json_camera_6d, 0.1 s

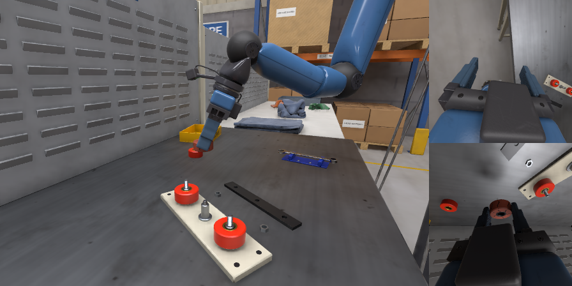R -24 -5 546, -39 88 25, -2 26 -96, 47. L 296 -30 -19, -36 93 -11, -76 -22 61, 94. Base. Camera 248, 0 -96 -28
{"right": {"position": [-0.024, -0.005, 0.546], "rotation": [0.919, 0.386, 0.085, -0.022, 0.264, -0.964], "gripper": 0.047}, "left": {"position": [0.296, -0.030, -0.019], "rotation": [-0.539, -0.300, -0.787, -0.763, -0.221, 0.607], "gripper": 0.094}, "base": [0.000, 0.000, 0.000]}

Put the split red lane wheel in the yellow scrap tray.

{"right": {"position": [-0.027, -0.020, 0.596], "rotation": [0.914, 0.405, -0.006, -0.127, 0.273, -0.954], "gripper": 0.037}, "left": {"position": [0.296, -0.030, -0.019], "rotation": [-0.539, -0.300, -0.787, -0.764, -0.220, 0.607], "gripper": 0.094}, "base": [0.000, 0.000, 0.000]}
